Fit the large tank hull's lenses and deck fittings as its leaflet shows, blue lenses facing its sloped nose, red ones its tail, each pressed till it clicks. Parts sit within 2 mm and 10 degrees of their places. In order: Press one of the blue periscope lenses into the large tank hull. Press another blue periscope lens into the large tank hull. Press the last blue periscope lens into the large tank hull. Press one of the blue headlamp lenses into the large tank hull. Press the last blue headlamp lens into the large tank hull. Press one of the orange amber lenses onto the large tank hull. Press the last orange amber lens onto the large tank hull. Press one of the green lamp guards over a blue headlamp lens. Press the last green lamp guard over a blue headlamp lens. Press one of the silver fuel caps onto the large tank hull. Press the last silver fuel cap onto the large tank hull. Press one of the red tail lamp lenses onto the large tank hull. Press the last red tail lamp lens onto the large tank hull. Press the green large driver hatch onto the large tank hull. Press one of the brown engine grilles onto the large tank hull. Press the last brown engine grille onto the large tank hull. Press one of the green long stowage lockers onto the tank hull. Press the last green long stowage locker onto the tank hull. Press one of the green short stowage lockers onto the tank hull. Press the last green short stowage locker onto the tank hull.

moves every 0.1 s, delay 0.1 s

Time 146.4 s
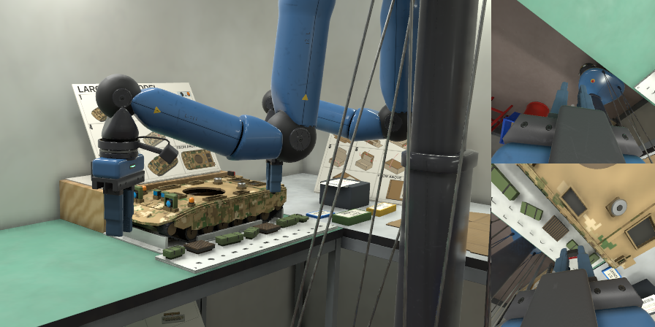C510 R522587663500600499460501592020e592536625 L450578510500600500530500595022e523536537

R504489539501469500500
R504490539501475500500
R505493537501481499500
R504500528501489499500
R501505516500495500500
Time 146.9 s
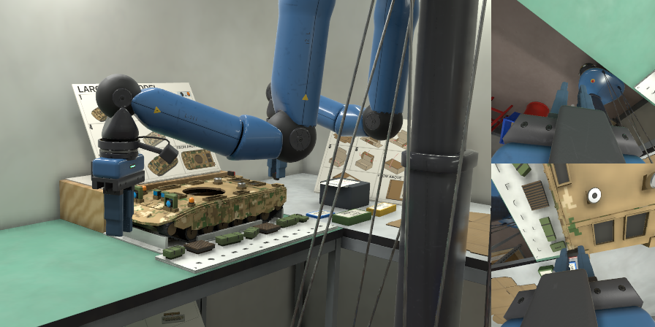C510 R525583683500600500426500568020e584536631 L450578510500600500530500595022e523536537

R500504507
hold
hold
hold
R500504500
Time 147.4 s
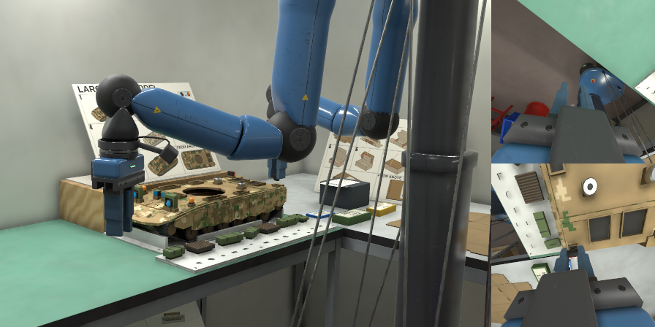C510 R525584685500600500425500566020e583536632 L450578510500600500530500595022e523536537

R501507501500501500500
R501508501
R500508500
R500510499
R500512500
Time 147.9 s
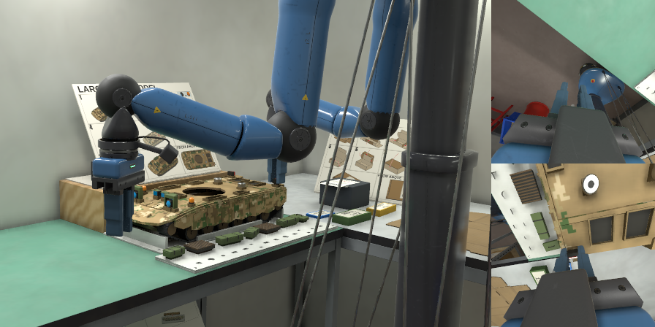C510 R525588685500600500426500567020e584536631 L450578510500600500530500595022e523536537

R501511500
hold
hold
hold
R501508500
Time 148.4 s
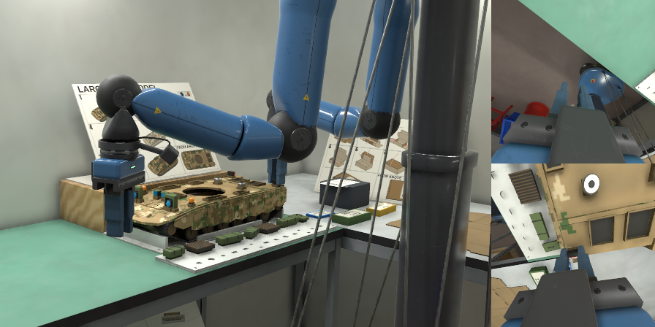C510 R525588685500600500426500567020e584536632 L450578510500600500530500595022e524536537

R501505500
R501502500
R501499499
hold
hold
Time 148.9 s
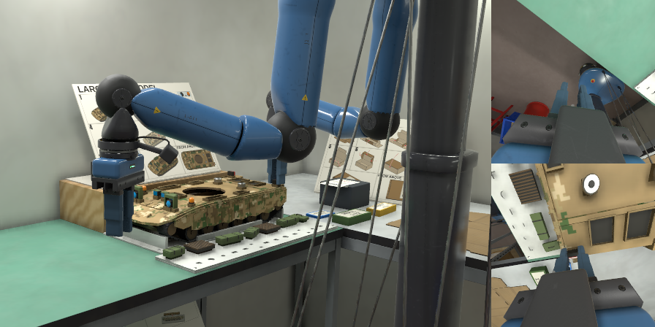C510 R525588685500600500426500567020e584537631 L450578510500600500530500595022e523537537

hold
hold
hold
R500500500
R500502500500500500511
hold
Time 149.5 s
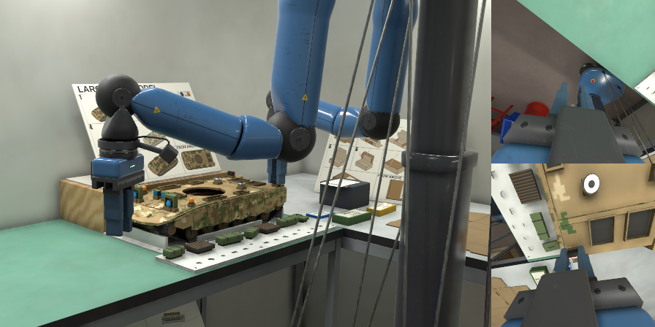C510 R525588685500600499426500567020e584536631 L450578510500600500530500595022e523536537

hold
hold
R500500500
hold
hold
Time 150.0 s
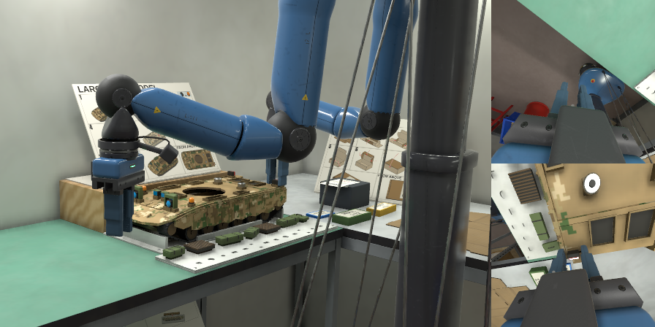C510 R525589685500600500426500567031e584536631 L450578510500600500530500595022e523536537

R501487500
R502476499500503500500
R508480496500512500500
R515490493500521499505
R518500491500527499500
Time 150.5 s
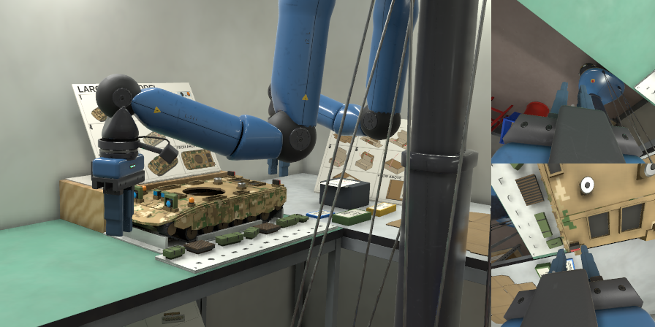C510 R527582684500600500432500573031e585537630 L450578510500600500530500595022e523536537

R518507491500531500500
R517512492500533500500
R515514493500533500500
R513516494500533500500
R511518494500533500500
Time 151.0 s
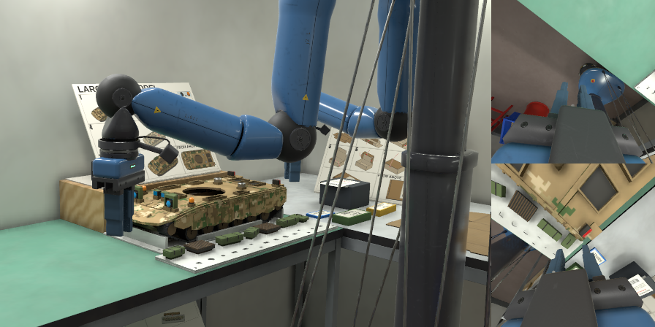C510 R536586679500600500484500599036e592536623 L450578510500600500530500595022e523536537

R509519495500533500500
R507520497500533500500
R506520497500530500500
R504520498500525500500
R502518499500517500500
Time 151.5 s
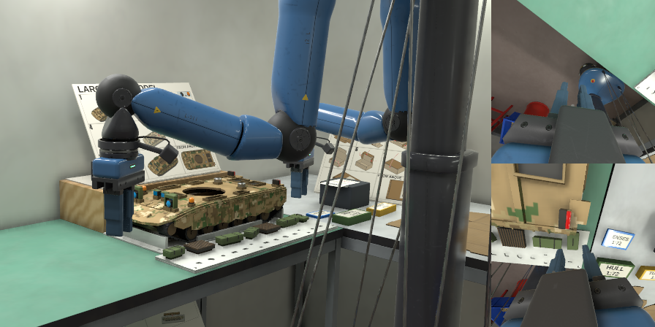C510 R541597677500600500545500589036e596536619 L450578510500600500530500595022e523536537

R501515500500509500500
R500509500500504500500
hold
hold
hold
R500500500500500500504
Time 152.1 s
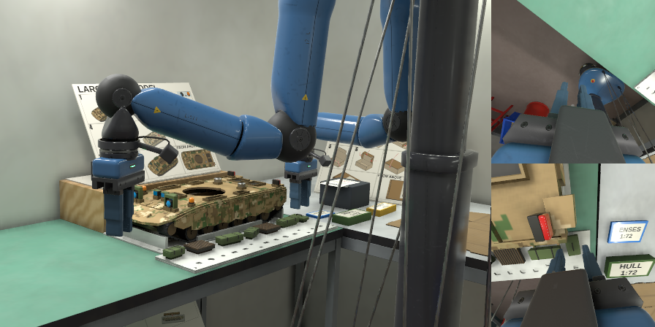C510 R541603677500600500560500580036e596536619 L450578510500600500530500595022e523536537

hold
hold
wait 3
R500499500500500500494
hold
hold
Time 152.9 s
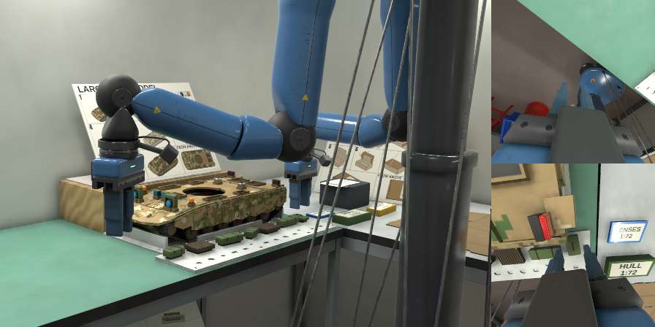C510 R541603677500600500560500580040e596536619 L450578510500600500530500595022e523536537

hold
R500505500
R500514499
R500517499
R500515500
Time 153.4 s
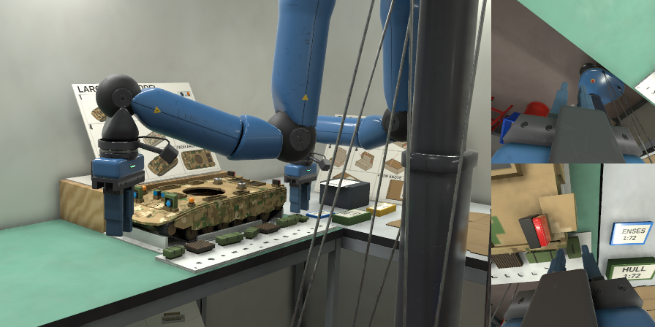C510 R541607677500600499560500580034e596536620 L450578510500600500530500595022e523536537

R500510500
R500505500
R500502500500499500466
R500501500
hold
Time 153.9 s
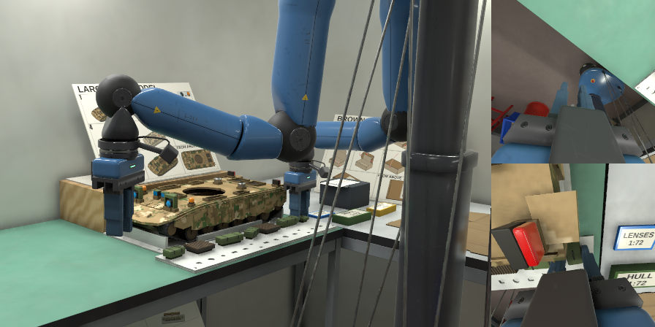C510 R541611677500600500560500580031e595536620 L450578510500600500530500595022e523536537

hold
hold
hold
R500493500
R500481500
R497467498
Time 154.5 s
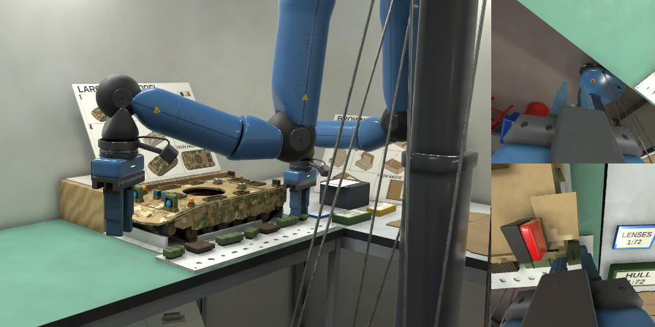C510 R541607677500600500560500580028e595536620 L450578510500600500530500595022e523536537

R491455496500501500500
R481452493
R470456489500501500500
R460465485500502500500
R453475482
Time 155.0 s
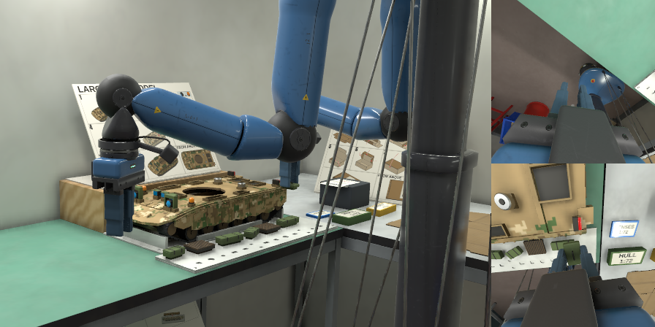C510 R528584672500600501562499579028e592536625 L450578510500600500530500595022e523536537

R449483480499501500500
R447489479499502500500
R446494479
R445498479499502501500
R445500478
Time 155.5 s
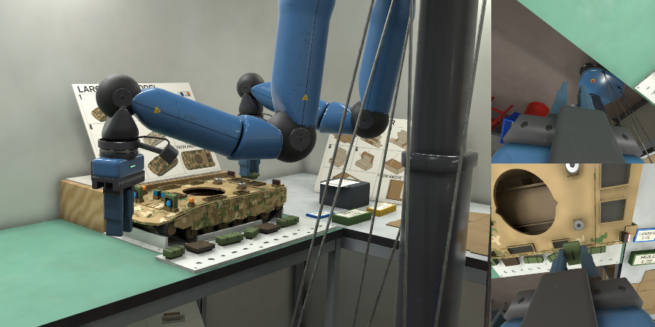C510 R499579660501600500564499577028e573535633 L450578510500600500530500595022e523536537

R445501478500502501500
R446502479
R446503479500502501500
R449504480
R455506482
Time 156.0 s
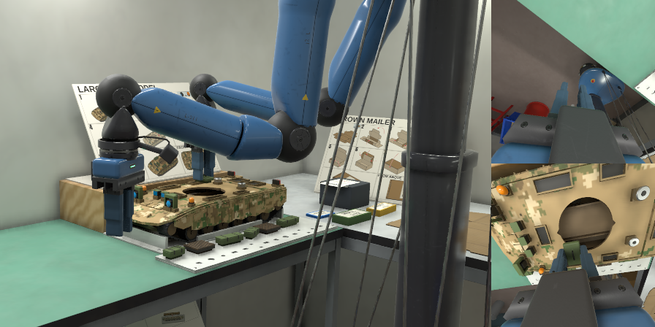C510 R473580650500600501566499575028e553530635 L450578510500600500530500595022e523536537

R466508486
R479509492
R490508496
hold
R499500500
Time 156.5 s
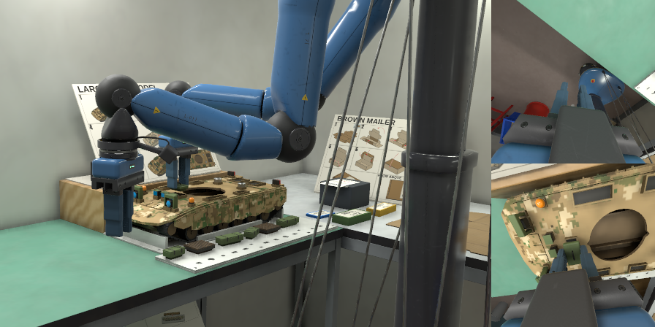C510 R460585644500600500566500575028e539522634 L450578510500600500530500595022e523536537

hold
hold
hold
R500503500500501500500
R500507500
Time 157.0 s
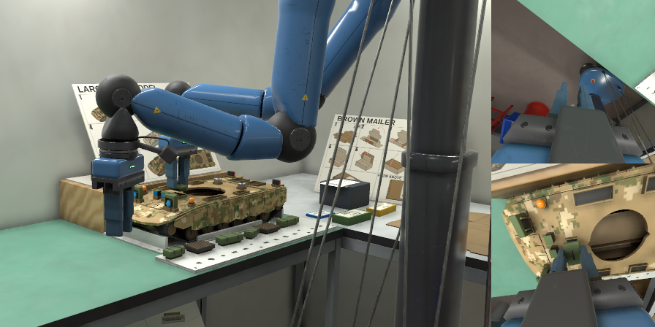C510 R459585645500600500567500574028e539522634 L450578510500600500530500595022e523536537

R500508500
R501508500
R500510500
R500512500
R500511500
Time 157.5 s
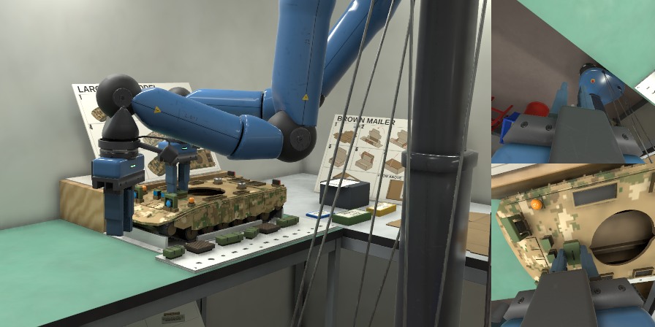C510 R459588645500600500567500574028e538521635 L450577510499600500530500595022e523536537

hold
hold
R500508500
R500505500
R500502500
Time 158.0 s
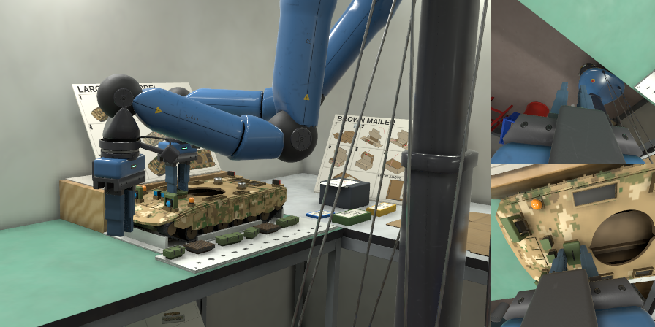C510 R459588645500600500567500574028e538522635 L450578510499600500530500595022e524536537

R500499500
hold
hold
hold
R500498500
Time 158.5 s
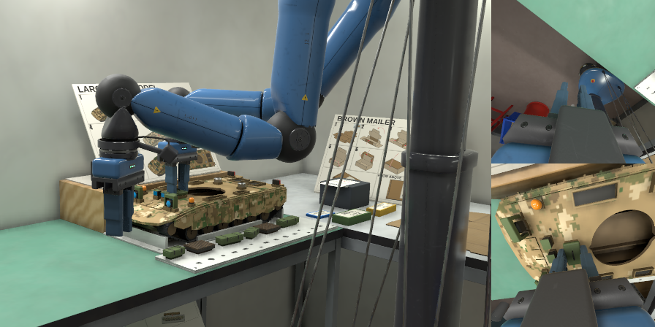C510 R459588645500600500567500574028e538522634 L450578510500600500530500595022e523537537

hold
hold
hold
R500500500
R500501500500500500510
R500502500
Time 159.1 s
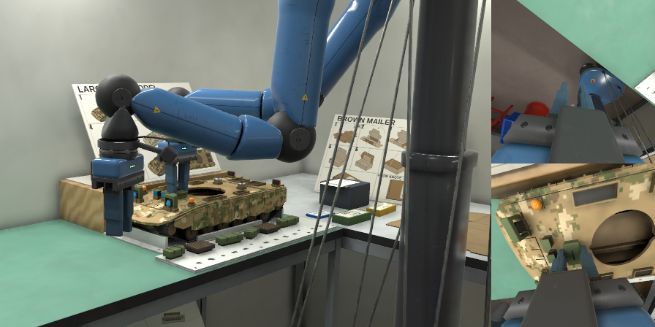C510 R459588645500600500567500574028e538522635 L450578510500600500530500595022e523536537

hold
hold
hold
hold
hold
hold
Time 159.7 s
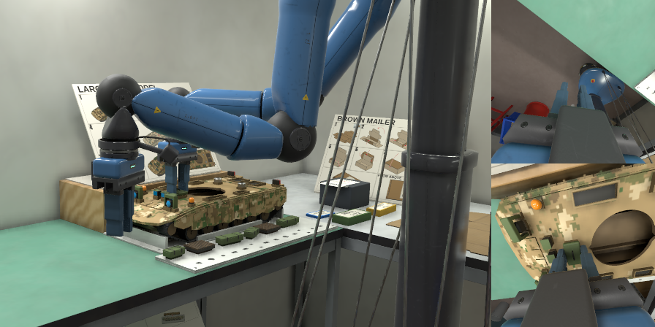C510 R459589645500600500567500574038e538522635 L450578510500600500530500595022e523537537

hold
hold
R501488499
R502478497
R506480486
